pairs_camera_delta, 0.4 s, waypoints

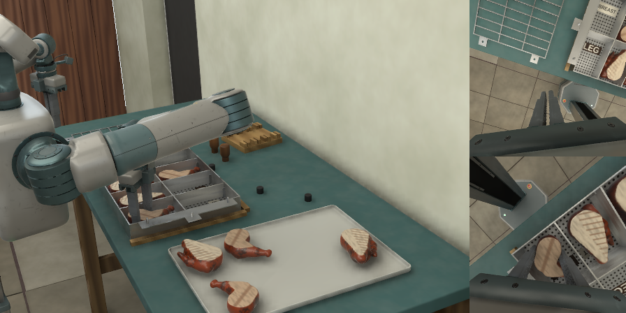R -264 178 1853, 5 92 40, 37 -39 84, 59. L -593 -110 2134, 5 91 40, 78 22 -59, 7. Base. Camera 929, -5 -91 -40

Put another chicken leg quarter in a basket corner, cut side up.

R: position x=+0 y=+3 z=+1 rotation rx=+0.1 ry=+0.0 rz=+0.0 grip=-7 | L: position x=+0 y=+0 z=+0 grip=+2 | base forward=+0 left=+0 turn_left=+0.0
